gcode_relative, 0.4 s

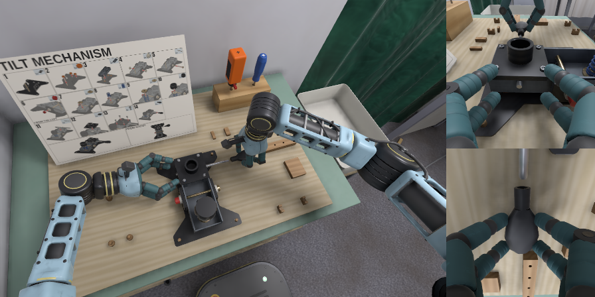R 516 -63 56, 2 -4 -100, 100 1 2, 26, tips 19 -20 130, 19 22 131, -19 22 131, -19 -21 131. L 519 174 64, 0 -96 -27, -100 0 0, 49, tips 19 33 132, 19 -32 131, -19 -32 131, -19 32 131. Base. Camera 253 182 692, 42 -25 -87, -33 -94 11

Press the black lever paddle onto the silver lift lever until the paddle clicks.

T1 G91 G1 X0.5 Y3.5 Z-1.1 A0.1 B-1.5 C0.0 S11.2
T2 G91 G1 X0.3 Y-2.3 Z0.0 A0.0 B-0.4 C-0.2 S49.9
